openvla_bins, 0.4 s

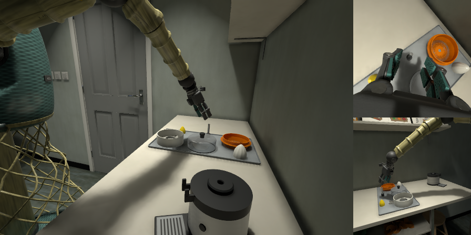R 159 -20 910, 47 78 40, 34 26 -90, 56. Base. Camera 1233, 2 -96 -26

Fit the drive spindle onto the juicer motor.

141 143 136 129 121 125 129 128 128 128
